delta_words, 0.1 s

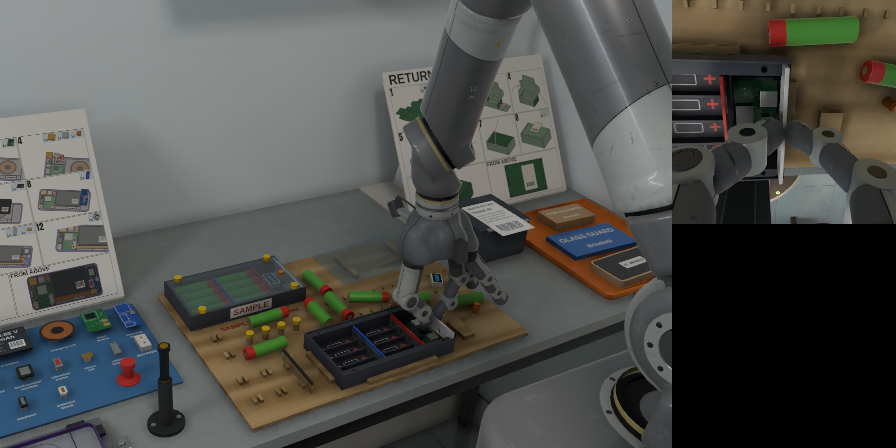R 195 668 999, 10 99 5, 85 -11 52, 0, tips 0 -12 175, 30 101 174, 0 10 177, -30 108 171. Camera 720, 3 47 88, 100 -7 0

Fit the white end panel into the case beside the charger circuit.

R down 4 tipaway 0t500506497i500500500m500491496r500499501
